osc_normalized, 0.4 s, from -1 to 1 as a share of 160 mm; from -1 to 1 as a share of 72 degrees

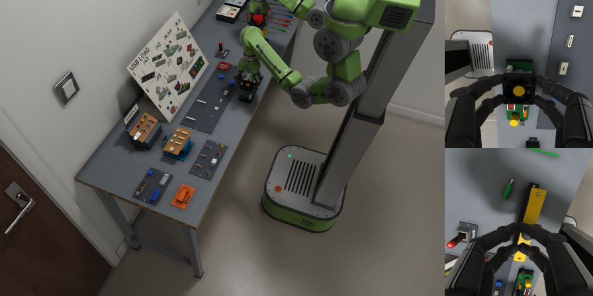R 468 -287 985, 0 0 -100, -97 -22 0, 0, tips 18 -7 146, 18 6 146, -18 6 146, -18 -8 146. L 395 52 929, 0 0 -100, 100 0 0, 45, tips 18 31 146, 18 -31 146, -18 -31 146, -18 31 146. Base. Camera 87 1127 1997, 22 -54 -81, -93 -37 -1

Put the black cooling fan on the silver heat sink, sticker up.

[0.000, 0.000, 0.000, 0.000, 0.000, 0.000, 1.00, 0.000, 0.000, 0.000, 0.000, 0.000, 0.000, 0.000, 0.000, 0.000, 0.000, 0.000, 0.000, 0.001, 0.000, -0.103, -0.003, -0.004, -0.001, 0.51, 0.000, 0.033, 0.010, 0.000, -0.049, 0.015, 0.000, -0.048, 0.012, 0.000, 0.044, 0.013, 0.000, 0.000, 0.000]
